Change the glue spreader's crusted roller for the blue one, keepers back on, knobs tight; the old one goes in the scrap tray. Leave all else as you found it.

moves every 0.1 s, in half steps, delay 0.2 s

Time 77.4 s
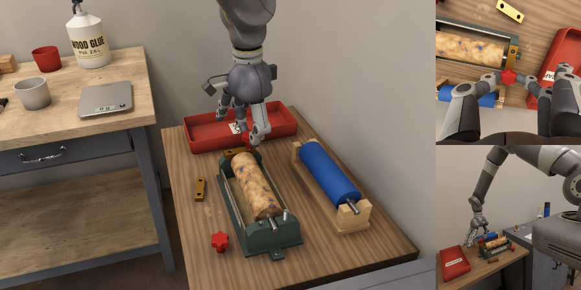C536 R512610413500600500444500583026t500474675i530604673m500524678r470601674e459468371

R500498500500392500500
R500496500500390500500
R500494500500392500500
R500494500500400500500
R500494500500438500500
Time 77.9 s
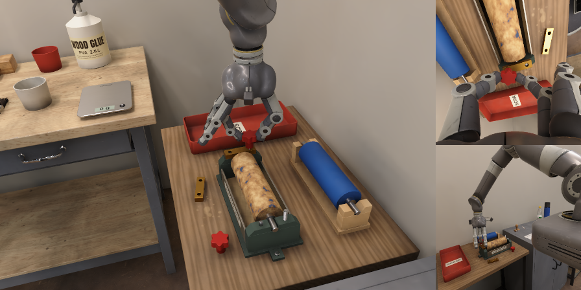C536 R512610413500600500400500492026t500474675i530604673m500524678r470601674e464471362

R498498499500480500500
hold
hold
R500482500
R496468502
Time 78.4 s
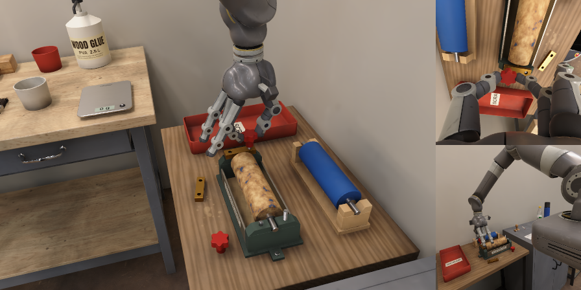C536 R512609413500600500406500465026t500474675i530604673m500524678r470601674e465471360

R478472510500508500500
R456482521500520500500
R433492537500532500500
R412504549500538500500
R413532547499536502500
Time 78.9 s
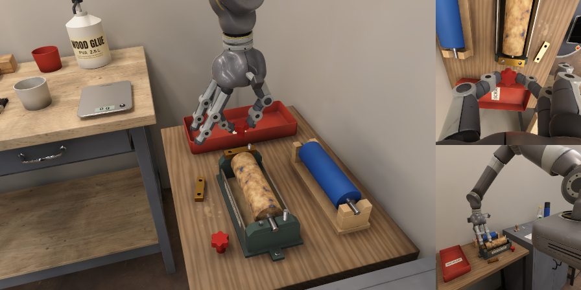C536 R503604417500600501402500479026t500474675i530604673m500524678r470601674e459464363

R428560537499532502500
R457584524500520500500
R480592511500510500500
R492580502e518550538
R498562499
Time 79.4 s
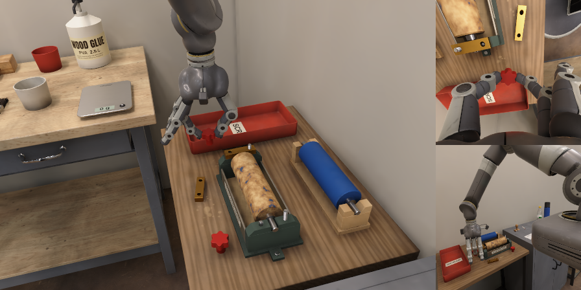C536 R487621426500600500400500504026t500474675i530605672m500524678r470601674e458471378

R501542498
R501526498
R500512500
R500502500
hold
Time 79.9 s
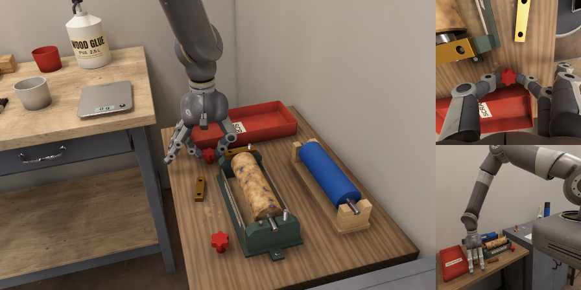C536 R486632426500600500400500504026t500474675i530605672m500524678r470601674e461478382

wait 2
Rt500517494i500502498m500474490
Rt500506498i500501499m500491497
Rt500499500i500501500m500501500
Rt500498500m500502500
Rt500497500m500502500
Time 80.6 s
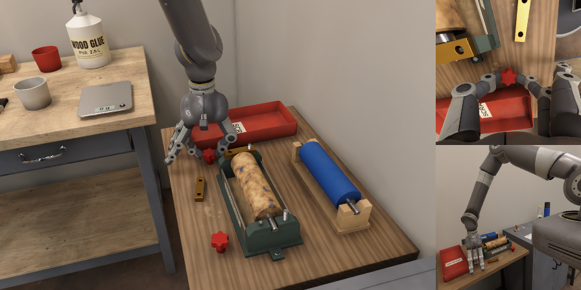C536 R486632426500600500400500504028t500474675i530602674m500525678r470601674e460478382

R500496500t500496500m500503500
R500474500t500487500i500510493m500512500r500512493
R500448500500502500500t500480500i500513491m500519500r500514491
R501420498500510500500t500478500i500513491m500522500r500512492
R506408494500524500500i500511491r500509493
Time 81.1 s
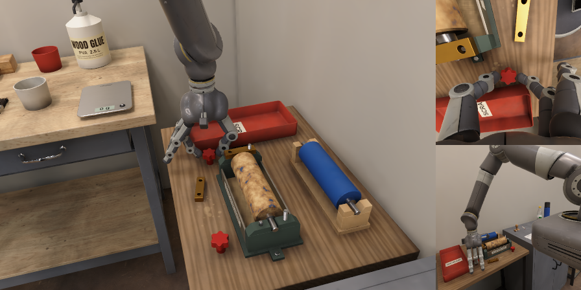C536 R487628426500600500400500504045t500465676i530609669m500533678r470607671e459474380

R513424489500552500500i500507494r500510492
R518452485499578502500r500509492
R523478483501594503500i500505496r500507494
R526494483501602503500i500505496
R527500481499604502500t500499500
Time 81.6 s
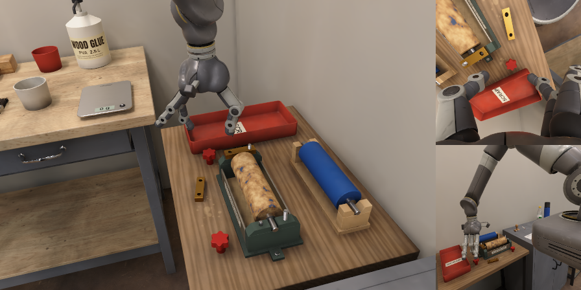C536 R490609424500600500413500549082t500447676i530621661m500552678r470622659e452462376

R524500482500604500500e482500527
R523500481500606500500
R523500481500604500500i500502498
R525500480500604500500
R525500480500604500500
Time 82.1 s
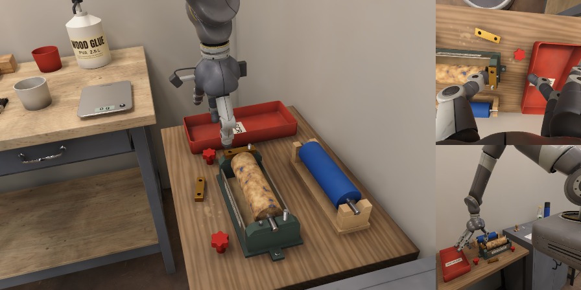C536 R496609419500600501497499600082t500446676i530623659m500552678r470625657e448462381

R524500482501604498500
R524502482501602498500
R522504482500596500500
R521510484500584500500
R515520490500556500500
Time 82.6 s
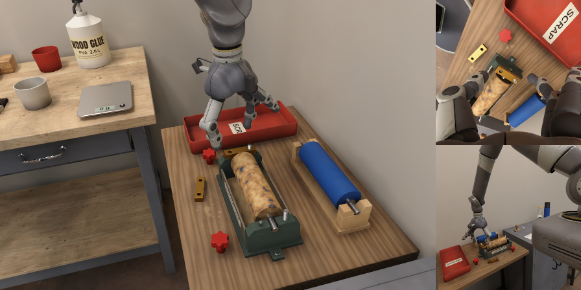C536 R503609413501600501582498557082t500446676i530623659m500552678r470625657e445464388

R506532494498528499500
R502536497499512497500
R500534500
R500520500
R500506500
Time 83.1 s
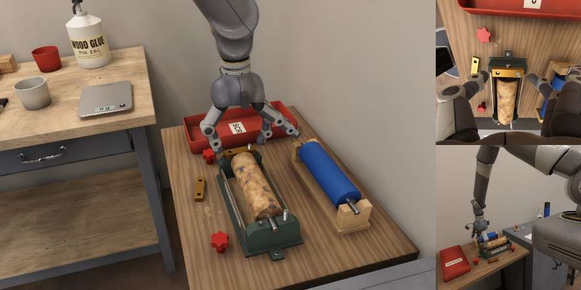C536 R506617411502600500598498521082t500446676i530623659m500552678r470625657e447470393

hold
hold
R500500500t500504500i500502498m500496500
Rt500505500m500495500
Rt500505500m500495500
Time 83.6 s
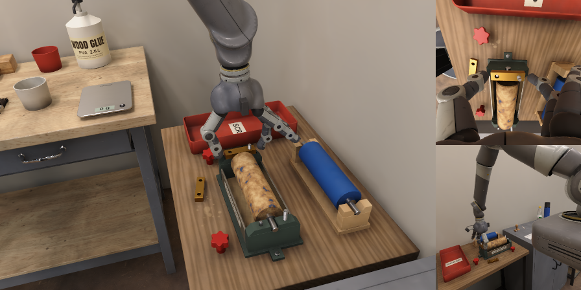C536 R506619411502600501598498522082t500446676i530622659m500551678r470625657e447471393

Rt500505500m500495500
Rt500505500m500495500
Rt500499500m500495500
Rt500503500m500495499r500499501
Rt500508499i500499500m500488498r500496504
Rt500514498i500496504m500480496r500493506
Rt500515498i500493506m500479496r500491507
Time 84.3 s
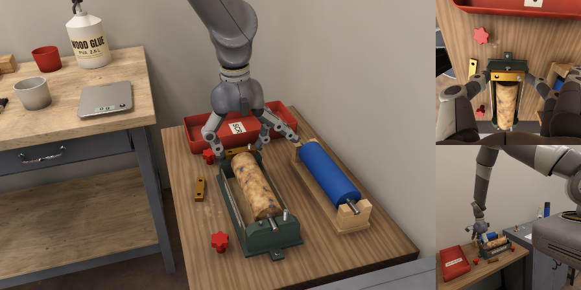C536 R506619411502600501598498522071t500451676i530622660m500545678r470625657e447471393

R500496500t500516498i500493505m500478496r500490507
R500482500i500493505r500494505
R500466500i500493505r500498502
R500458500i500493505
R503460502500498500500t500517497i500495503m500481496r500499500
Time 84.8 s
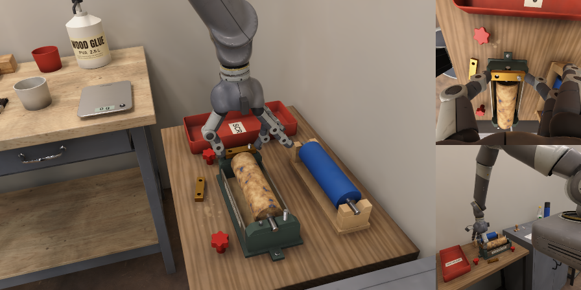C536 R506616412502600501598498522068t500453676i530611668m500544678r470609670e446468392

R511474520t500515498i500499501m500487498e487496511
R521484540t500497502i500506496m500507504r500505496
R515494534t500500503i500521484m500504505r500520484
Rt500500502m500503503
Rm500497501
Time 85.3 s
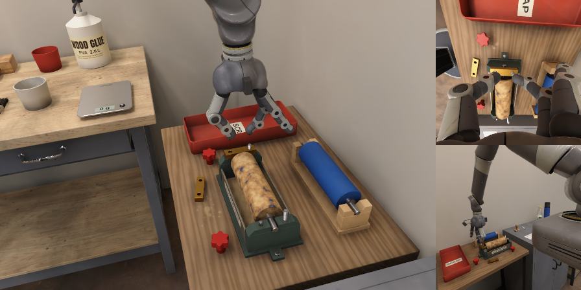C536 R509608417502600501597498523029t500470674i530608670m500522676r470604672e443468394

Rt500505500m500495500
R499500502t500505500m500496500
Rm500495500
Rt500504500m500495500
Rt500504500m500495500
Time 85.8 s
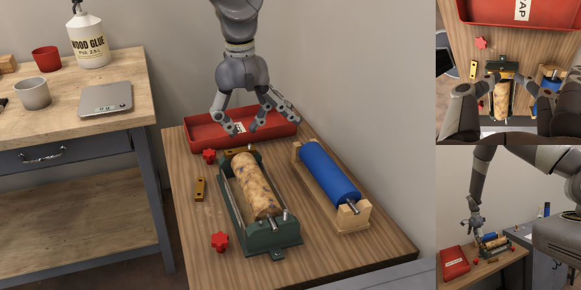C536 R509608418502600501597498523022t500474676i530623659m500519678r470619662e443468394

Rt500504500m500495500
Rt500504500m500495500
Rt500504500m500495500
Rt500504500m500495500
Rt500504500m500495500
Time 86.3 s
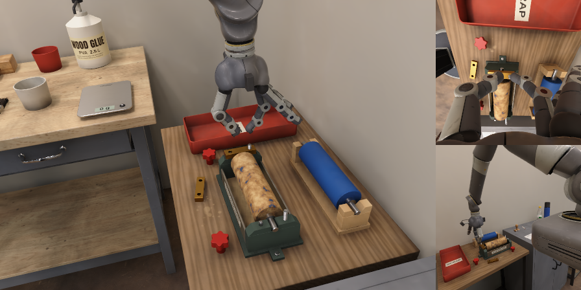C536 R509608418502600501597498523010t500479676i530623659m500512678r470619662e443468394

Rt500504500
Rt500499500m500508500
R496502491t500490500m500517500
R493504484t500481500m500525500
R490504481t500475500m500527500
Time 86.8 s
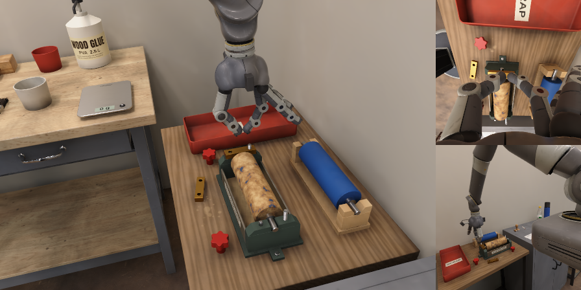C536 R509608417502600501597498523005t500483676i530623659m500511678r470619662e443467394

R490502481t500472500m500528500
R491502483t500478500m500521500
R491504483m500513500
R495502488
hold
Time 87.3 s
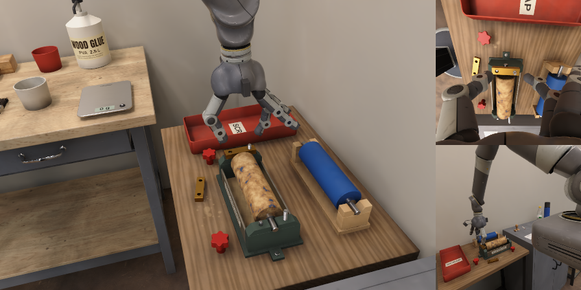C536 R506609412502600501597498523075t500450676i530623659m500548678r470619662e443466392

hold
hold
R500520500
R500540500
R501546498
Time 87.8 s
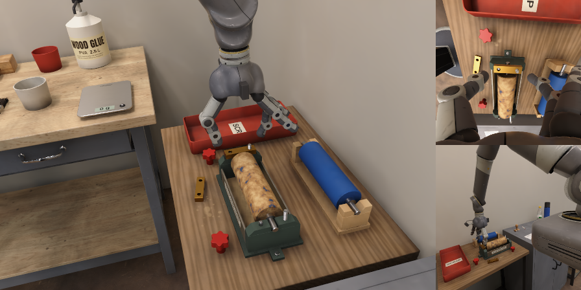C536 R506611411502600501597498523082t500446676i530623658m500552678r470619662e444466392

R500536500500502500500
R500520500
hold
hold
hold
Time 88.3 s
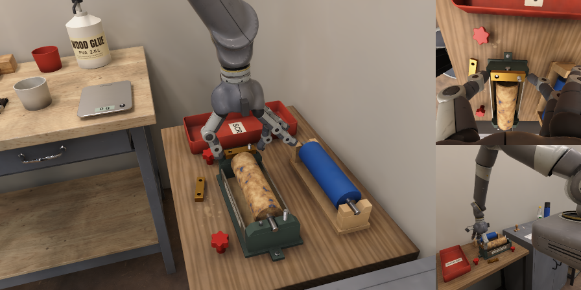C536 R506619411502600500598498522082t500446676i530623658m500552678r470619662e447471393

Rt500505500m500495500
R500500500500498500500
Rt500505500m500495500
R500500500500500500500t500505500m500495500
Rt500500499m500495500
Rt500499500m500495500
Rt500505500i500501499m500493499r500505496
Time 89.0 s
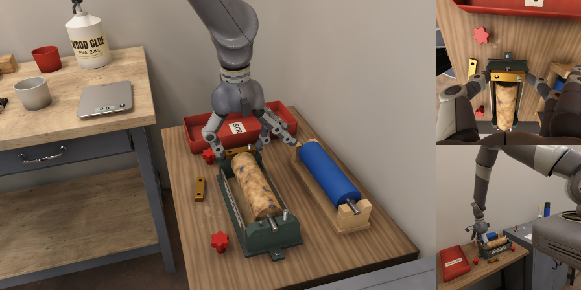C536 R506619411502600500597498523072t500450676i530623658m500545678r470619662e447471393

Rt500512499i500497502m500486497r500501499
Rt500517498i500493506m500480496r500497503
Rt500515498i500491507m500480496r500493506
Rt500516498i500493505m500478496r500493505
Ri500494504r500493505
Ri500493504
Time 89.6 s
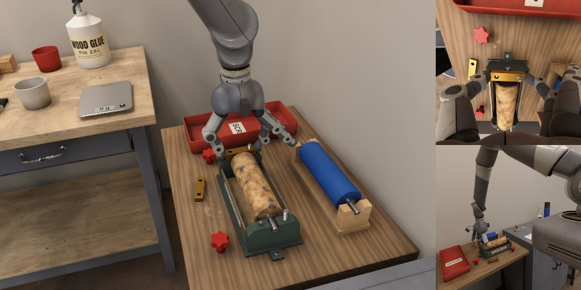C536 R506619411502600500597498523068t500452676i530614666m500544678r470615665e447471393

Ri500493504
Ri500493504r500501499
Ri500492504
hold
R500496500i500494503
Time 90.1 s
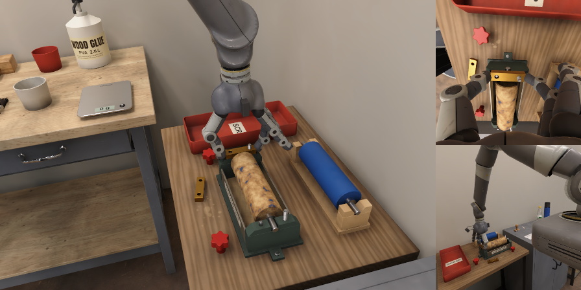C536 R506619411502600500597498523068t500453676i530604672m500544678r470605672e447471393

R498482499i500495502
R500466500
R500458500
R501460503
R511470520
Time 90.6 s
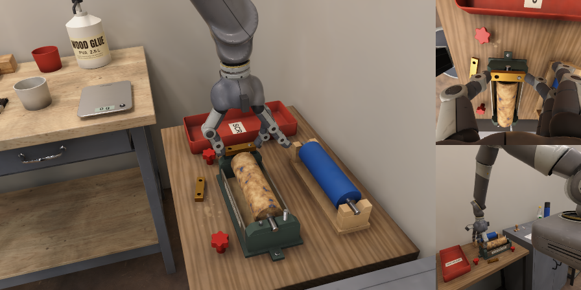C536 R506614411502600501597498523068t500453676i530595676m500544678r470603673e445468392

R522482542
R532498565
R540514576
R534542565
R524570546
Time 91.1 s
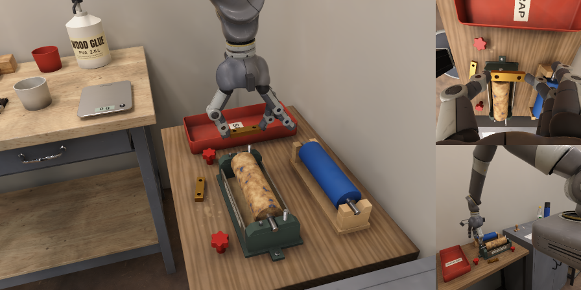C536 R512610422502600500597498523068t500453676i530595676m500544678r470603673e445473397

R514584524
R507584508
R502568501
R499548497
R498532499
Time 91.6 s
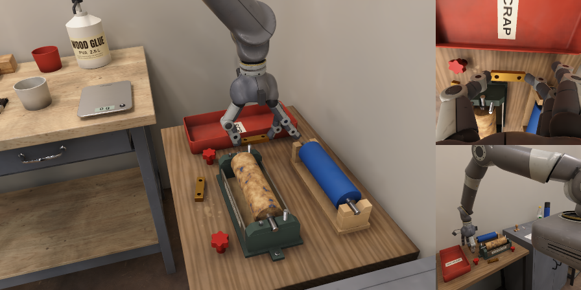C536 R516629431501600500597499522068t500453676i530595676m500544678r470603673e452491403

R498522499
R500510500
hold
hold
R501502498t500511498m500483497r500504498
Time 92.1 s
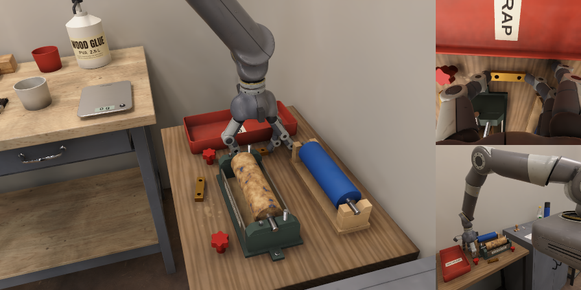C536 R516636431502600500597498523068t500453676i530595676m500544678r470603673e453495404

Rt500504500m500494500r500501499
Rt500499500m500501500r500499500
Rt500498500m500502500r500499501
Rt500496500m500502500r500496502
R498496499t500495500m500503500
R498472499t500487500i500514493m500511499r500511493
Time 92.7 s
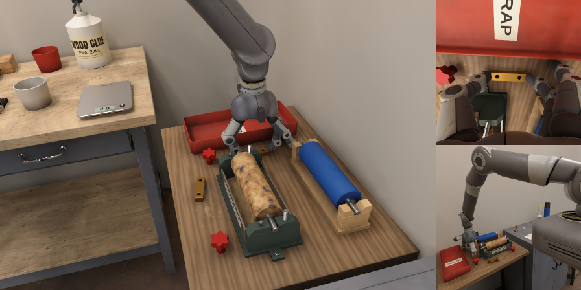C536 R517636431502600500597498522072t500452676i530595676m500547679r470603673e453495403

R500442500t500490500i500517491m500511499r500516489
R500414500t500493500i500517490m500507500r500518487
R500398500t500498500i500516489m500502500r500513490e467434493
R498410499i500513490r500509492
R500436500i500509492r500505495
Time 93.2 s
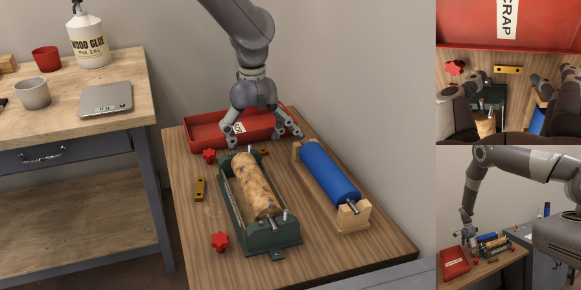C536 R517622431502600501597497522094t500441676i530612667m500558678r470617664e448482402

R500470500
Ri500503498r500502498
hold
R500500500
hold
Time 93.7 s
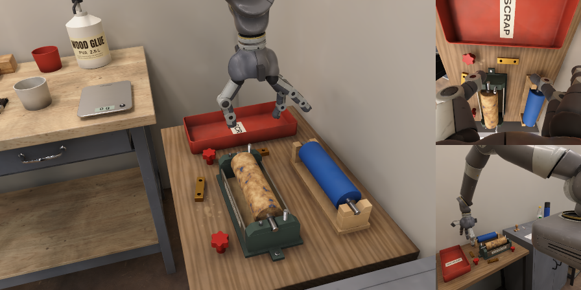C536 R516610431502600501597498523093t500441676i530625657m500558678r470624657e446477400

Rt500495502i500495504m500504501r500496504
Rt500488503i500485511m500512502r500485511
Rt500474501i500474517m500526501r500474517
Rt500470498i500472516m500527499r500472517
Rt500479498i500480511r500480511
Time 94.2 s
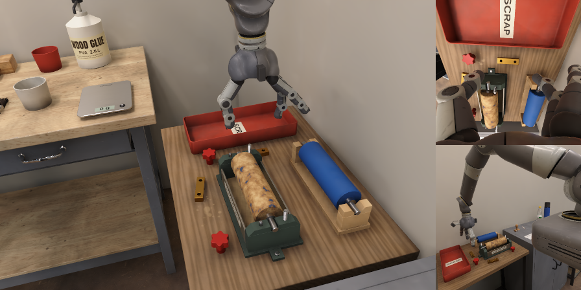C536 R516610431502600500597498523118t500429678i530611667m500571680r470610667e446477400

Rm500509498
Rt500496499
hold
R500500496t500503499i500495500m500496500r500495500
R498500476t500512500i500487500m500488500r500488500
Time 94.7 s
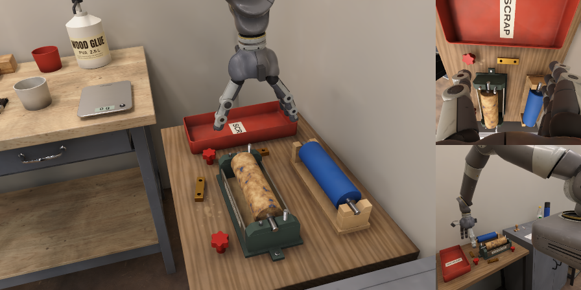C536 R516610431502600500597498523152t500407676i530591678m500590678r470591678e446477400

R495498449m500488500r500488500
R492498417t500510499i500490499m500489499r500489499
R492496394t500508499i500489499m500489499r500489499
R490498384501500503500t500507500i500489500m500488500r500489500
R489500383500500504500t500506500i500488500m500487500r500487500
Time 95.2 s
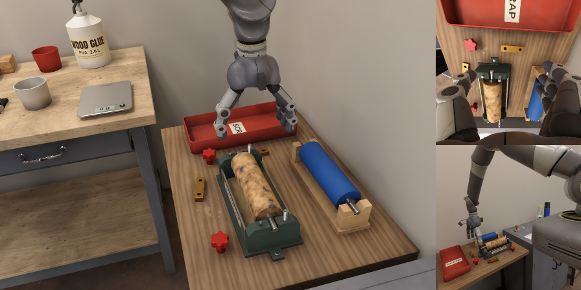C536 R515610414502600501597498523128t500422676i530574678m500573678r470573678e447470393

R489512386t500507499i500487500m500487500r500487500
R491524398t500508499i500488500m500487500r500488500
R494544430t500509499i500488500m500487500r500487500
R496558463t500509500i500488500m500489500r500488500
R499554486t500510500i500495500m500495500r500495500
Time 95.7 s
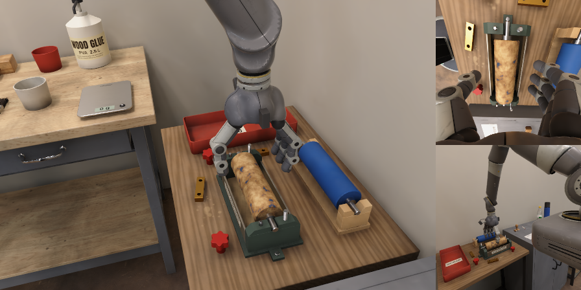C536 R512615386501600501597499523098t500432676i530555678m500553678r470555678e454466379

R499540497t500511500i500495500m500496500r500495500
R500520500t500512500i500496500
Rt500511500
Rt500501500m500498500r500498500
Rt500504500i500496500m500496500r500496500
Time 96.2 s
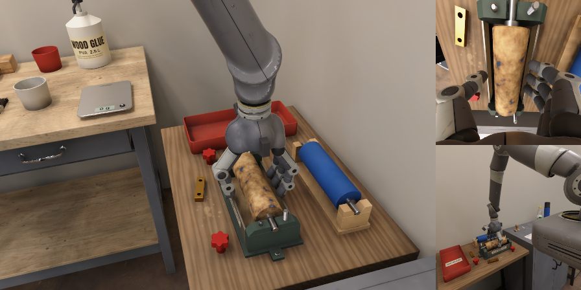C536 R512624385500600501597500523076t500447676i530546678m500546678r470546678e458472379

Rt500505500i500496500m500495500r500496500
R501500498499500502500t500505500i500495500m500495500r500495500
Rt500505500i500495500m500495500r500495500
Rt500505500i500495500m500495500r500495500
Rt500505500i500495500m500495500r500495500
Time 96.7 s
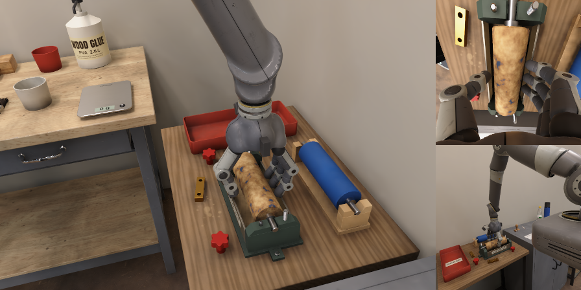C536 R512624384500600500597500523065t500452676i530541678m500541678r470541678e458473379

Rt500505500i500495500m500495500r500495500
Rt500505500i500495500m500500501r500495500
Rt500505500i500501500m500501500r500501500
Rt500501500i500499500m500499500r500499500
Rt500511498i500493499m500493499r500493499
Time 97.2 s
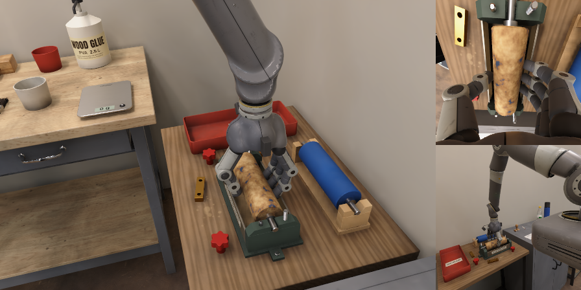C536 R513624384500600500597500523056t500458676i530537678m500537678r470536678e458473379

Rt500521494i500486497m500487497r500486497
R498496499t500529491i500483496m500484496r500483496
R498480499
R499458502t500529492i500482496m500484496r500483496
R499440502
R499428506500496500500
